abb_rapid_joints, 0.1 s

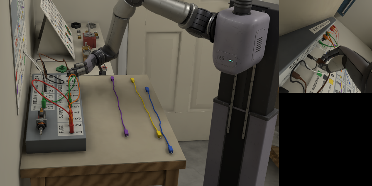R joints 125 33 -44 108 -47 87 -56, 444 -500 989, 73 -64 -24, 67 74 6, 8, tips 12 28 105, 20 47 105, 5 50 105, -8 36 47. Torso joints 817. Base. Camera 1588 753 1700, -71 -56 -42, -64 77 5
MoveAbsJ [124.9,33.3,-43.7,107.7,-46.6,87.0,-56.0], vmax, fine, tool0;
g_MoveTo 7.8;
Set_thumb [11.9,28.1,104.6];
Set_index [19.7,47.2,105.5];
Set_middle [5.1,49.6,105.1];
Set_ring [-8.2,35.8,47.0];
Set_torso [816.7];
Set_base [0.0,0.0,0.0];

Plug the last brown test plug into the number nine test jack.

MoveAbsJ [122.0,35.5,-41.2,105.7,-45.9,88.1,-57.9], vmax, fine, tool0;
g_MoveTo 0.0;
Set_thumb [14.1,48.9,96.7];
Set_index [17.3,36.2,101.1];
Set_middle [5.0,40.4,101.1];
Set_ring [-8.2,35.1,47.9];
Set_base [-0.1,0.1,0.0];
